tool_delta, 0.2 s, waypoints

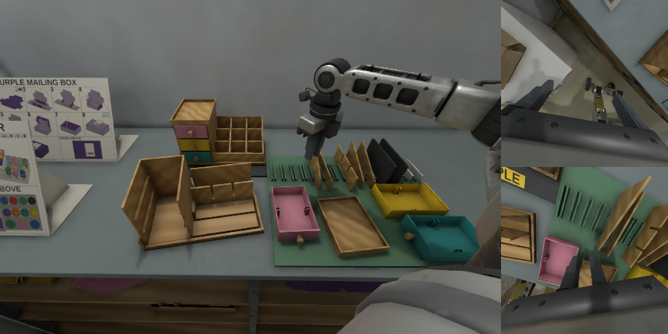R 174 349 457, 0 100 0, 82 0 57, 19. L -473 186 62, 0 100 0, 87 0 50, 110. Base. Head -30 41. Camera 1344, 0 66 75, 100 0 0

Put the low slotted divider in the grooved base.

R491563500499500531500 L500500500 B500500500
